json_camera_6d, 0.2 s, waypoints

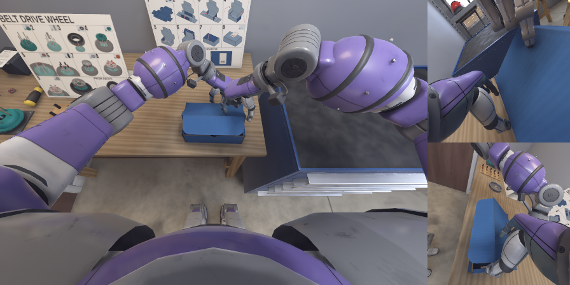R 73 -92 455, 11 48 87, -88 -37 31, 45, tips 15 6 125, 15 88 125, 7 44 74, -10 41 66. L 36 -169 599, 0 41 91, -100 -1 0, 41, tips 15 -9 125, 15 -85 126, 6 -44 74, -10 -40 66. Base. Head 0 66. Camera 538, 0 -41 -91
{"right": {"position": [0.073, -0.092, 0.455], "rotation": [-0.467, 0.797, -0.384, -0.878, -0.365, 0.309], "gripper": 0.045, "thumb": [0.015, 0.006, 0.125], "index": [0.015, 0.088, 0.125], "middle": [0.007, 0.044, 0.074], "ring": [-0.010, 0.041, 0.066]}, "left": {"position": [0.036, -0.169, 0.599], "rotation": [-0.014, 0.912, -0.410, -1.000, -0.014, 0.002], "gripper": 0.041, "thumb": [0.015, -0.009, 0.125], "index": [0.015, -0.085, 0.126], "middle": [0.006, -0.044, 0.074], "ring": [-0.010, -0.040, 0.066]}, "base": [0.000, 0.000, 0.000], "head": [-0.001, 1.149]}

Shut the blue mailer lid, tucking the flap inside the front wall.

{"right": {"position": [0.069, -0.089, 0.454], "rotation": [-0.595, 0.706, -0.384, -0.801, -0.489, 0.344], "gripper": 0.028, "thumb": [0.015, 0.017, 0.125], "index": [0.016, 0.076, 0.125], "middle": [0.007, 0.044, 0.072], "ring": [-0.010, 0.041, 0.063]}, "left": {"position": [0.038, -0.163, 0.602], "rotation": [-0.013, 0.914, -0.406, -1.000, -0.011, 0.005], "gripper": 0.044, "thumb": [0.015, -0.006, 0.125], "index": [0.015, -0.087, 0.125], "middle": [0.006, -0.044, 0.074], "ring": [-0.011, -0.040, 0.066]}, "base": [0.000, 0.000, -0.001], "head": [-0.001, 1.148]}
